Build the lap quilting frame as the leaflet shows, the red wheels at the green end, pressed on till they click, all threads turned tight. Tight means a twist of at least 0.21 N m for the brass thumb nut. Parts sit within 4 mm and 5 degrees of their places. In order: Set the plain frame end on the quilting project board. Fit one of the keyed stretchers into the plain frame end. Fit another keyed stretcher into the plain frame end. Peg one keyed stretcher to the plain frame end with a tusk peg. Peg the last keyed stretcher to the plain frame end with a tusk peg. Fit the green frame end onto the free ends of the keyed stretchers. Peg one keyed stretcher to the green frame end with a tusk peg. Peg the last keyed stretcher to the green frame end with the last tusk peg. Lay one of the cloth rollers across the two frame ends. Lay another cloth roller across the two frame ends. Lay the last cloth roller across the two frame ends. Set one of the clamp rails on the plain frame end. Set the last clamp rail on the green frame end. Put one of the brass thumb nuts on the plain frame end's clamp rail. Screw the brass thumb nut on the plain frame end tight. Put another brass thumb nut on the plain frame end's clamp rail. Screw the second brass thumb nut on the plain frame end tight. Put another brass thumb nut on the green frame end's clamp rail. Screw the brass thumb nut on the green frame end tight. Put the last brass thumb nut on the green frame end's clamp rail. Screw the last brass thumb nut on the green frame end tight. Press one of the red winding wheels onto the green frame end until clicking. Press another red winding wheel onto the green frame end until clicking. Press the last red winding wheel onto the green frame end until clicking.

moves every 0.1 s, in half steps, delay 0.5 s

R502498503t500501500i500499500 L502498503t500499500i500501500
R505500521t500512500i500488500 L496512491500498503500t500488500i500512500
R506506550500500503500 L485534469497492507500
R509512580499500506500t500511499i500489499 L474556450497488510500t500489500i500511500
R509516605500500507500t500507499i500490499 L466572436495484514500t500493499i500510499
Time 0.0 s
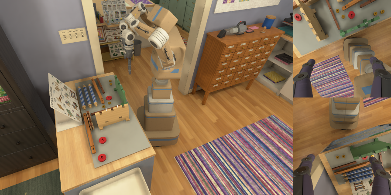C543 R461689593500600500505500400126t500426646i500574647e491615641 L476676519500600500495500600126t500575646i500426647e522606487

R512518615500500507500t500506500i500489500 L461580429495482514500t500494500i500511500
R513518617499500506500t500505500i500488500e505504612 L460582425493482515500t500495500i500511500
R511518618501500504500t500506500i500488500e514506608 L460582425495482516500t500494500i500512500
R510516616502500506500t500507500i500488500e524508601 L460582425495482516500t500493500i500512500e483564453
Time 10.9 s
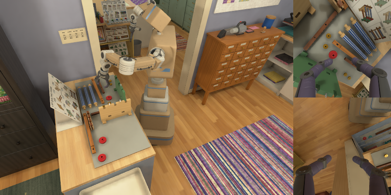C543 R468704694484599502488500401050t500466646i500533647e519630729 L412722528474596515412471537045t500531646i500470646e468647480

hold
hold
hold
hold
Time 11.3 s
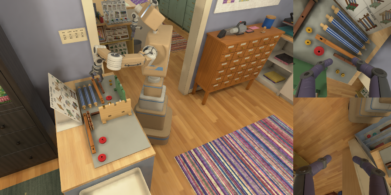C543 R471704701483599503482500402050t500466646i500533647e524630732 L405722538475595516415470543045t500531646i500470646e457647486

hold
R503496498
hold
Lt500499500
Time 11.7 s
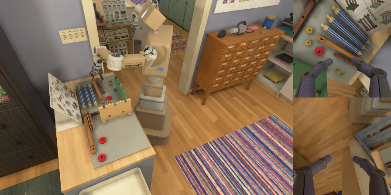C543 R470704700484599503482500402050t500466646i500533647e523630732 L404722538475595516414470543045t500531646i500470646e457647487

R503498500 L499512508505490496500t500495500i500504500
L494536519513474493500
L487562529521460488500i500504500
L481578538528448484500t500494498i500509498
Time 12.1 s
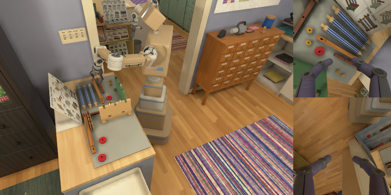C543 R471703700484599503482500402050t500466646i500533647e523630732 L405722538475595516415470542045t500531646i500470646e457647487

R502498499 L479588542529442482500t500499500i500501500
L480588544530442480500t500501501i500500501
L483588545529442479500t500503501
L482582540528446480500
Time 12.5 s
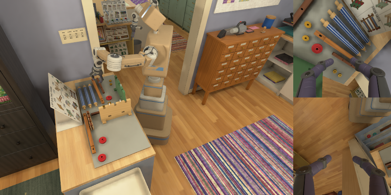C543 R471703700484599503482500402050t500466646i500533647e523630732 L404727540476595519409471530037t500527646i500473646e456649487

L485566533523456484500
L490548524518466487500
L498528514511480492500
L501510504
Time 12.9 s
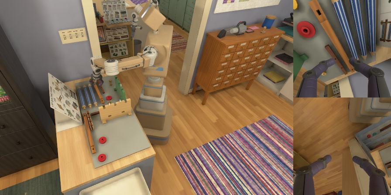C543 R471704700484599503482500402050t500466646i500533647e523630732 L399746550480593529402484486034t500525646i500475646e450660492

L501500502501498502500
hold
L502496499
hold
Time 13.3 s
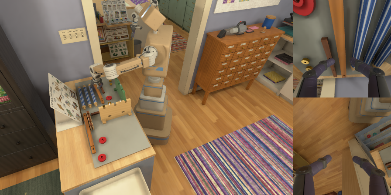C543 R471704700484599503482500402050t500466646i500533647e523630732 L396759556482591537410499457035t500526646i500475647e447672497

hold
hold
L502498499
hold
